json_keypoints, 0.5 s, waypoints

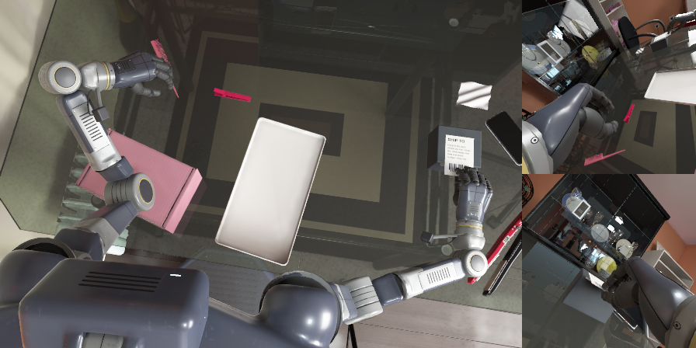R 470 -629 830, 81 -3 -59, 59 -1 81, 2, tips 15 38 125, 21 54 126, 4 55 125, -13 52 122, -28 52 109. L 544 152 994, 12 -29 -95, -58 76 -31, 20, tips 15 -29 125, 21 -64 126, 4 -65 125, -13 -65 122, -27 -67 109. Base. Camera 109 -151 1919, 26 4 -96, 13 -99 -1
{"right": {"points": [372.6, -625.4, 900.1, 463.2, -629.2, 820.7, 476.2, -629.5, 838.6], "thumb": [14.7, 37.6, 124.8], "index": [21.1, 54.2, 126.3], "middle": [4.4, 55.1, 125.4], "ring": [-13.0, 51.6, 122.5], "little": [-27.6, 51.7, 109.2]}, "left": {"points": [529.5, 187.7, 1107.6, 532.5, 167.5, 987.7, 555.6, 137.1, 1000.1], "thumb": [14.7, -29.2, 124.5], "index": [21.1, -64.3, 125.7], "middle": [4.1, -64.6, 125.1], "ring": [-12.9, -64.9, 121.5], "little": [-27.2, -66.9, 109.4]}, "base": [0.0, 0.0, 0.000]}

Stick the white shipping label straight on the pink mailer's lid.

{"right": {"points": [364.5, -625.9, 933.4, 455.4, -629.4, 854.6, 467.2, -629.7, 870.8], "thumb": [15.7, 48.6, 121.2], "index": [20.2, 45.7, 122.5], "middle": [4.4, 53.1, 124.3], "ring": [-11.8, 48.8, 121.0], "little": [-27.4, 50.2, 109.0]}, "left": {"points": [529.8, 187.0, 1107.6, 532.7, 167.0, 987.6, 556.1, 136.3, 1000.1], "thumb": [14.8, -28.9, 124.6], "index": [21.0, -64.5, 125.7], "middle": [4.1, -64.9, 125.9], "ring": [-13.0, -64.8, 121.6], "little": [-28.0, -67.3, 109.4]}, "base": [-0.1, 0.1, 0.000]}
